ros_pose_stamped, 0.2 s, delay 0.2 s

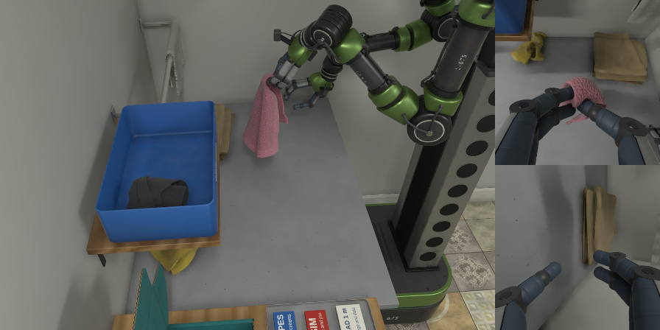R 392 -196 142, 82 1 -58, 58 0 82, 40, tips 0 -29 146, 12 28 146, -12 28 147. L 481 53 384, 57 -5 -82, -9 -100 0, 0, tips 0 7 142, 12 -10 145, -12 -9 144. Base. Camera 574 1041 1001, -1 -73 -68, -100 4 -3
right_pose: {position: {x: 0.3919, y: -0.1959, z: 0.1420}, orientation: {x: 0.627, y: 0.628, z: 0.328, w: 0.323}}
right_gripper: {position: 0.0400}
right_thumb: {thumb_x: 0.0000, thumb_y: -0.0292, thumb_z: 0.1457}
right_index: {index_x: 0.0115, index_y: 0.0278, index_z: 0.1465}
right_middle: {middle_x: -0.0115, middle_y: 0.0278, middle_z: 0.1466}
left_pose: {position: {x: 0.4809, y: 0.0529, z: 0.3844}, orientation: {x: 0.953, y: -0.042, z: 0.298, w: 0.013}}
left_gripper: {position: 0.0000}
left_thumb: {thumb_x: 0.0000, thumb_y: 0.0066, thumb_z: 0.1415}
left_index: {index_x: 0.0115, index_y: -0.0103, index_z: 0.1453}
left_middle: {middle_x: -0.0115, middle_y: -0.0088, middle_z: 0.1445}
base: {forward: 0.0000, left: 0.0000, turn_left: 0.000}

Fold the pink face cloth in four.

right_gripper: {position: 0.0401}
right_thumb: {thumb_x: 0.0000, thumb_y: -0.0293, thumb_z: 0.1456}
right_index: {index_x: 0.0115, index_y: 0.0279, index_z: 0.1464}
right_middle: {middle_x: -0.0115, middle_y: 0.0280, middle_z: 0.1465}
left_pose: {position: {x: 0.4808, y: 0.0529, z: 0.3845}, orientation: {x: 0.953, y: -0.042, z: 0.298, w: 0.013}}
left_thumb: {thumb_x: 0.0000, thumb_y: -0.0085, thumb_z: 0.1335}
left_index: {index_x: 0.0115, index_y: 0.0044, index_z: 0.1389}
left_middle: {middle_x: -0.0115, middle_y: 0.0047, middle_z: 0.1385}
